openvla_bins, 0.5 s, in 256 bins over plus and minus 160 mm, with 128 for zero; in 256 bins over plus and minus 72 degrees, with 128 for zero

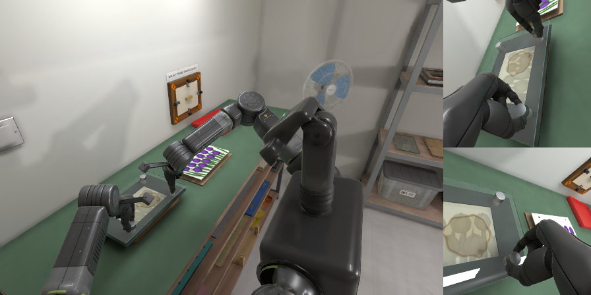R -186 148 891, -1 87 50, -40 -46 79, 9, tips 17 30 124, 15 63 125, 7 44 64, -9 41 57, -22 41 52. L -280 235 738, -1 87 50, 14 49 -86, 8, tips 13 -30 124, 16 -63 126, 6 -44 64, -10 -41 57, -21 -40 52. Base. Camera 652, 1 -87 -50

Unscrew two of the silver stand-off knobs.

128 129 128 128 54 85 0 127 128 128 128 128 128 128 129 127 128 130 127 128 128 128 128 128 128 128 53 85 0 128 128 128 128 128 128 128 127 127 128 126 127 128 127 127 128 128 128
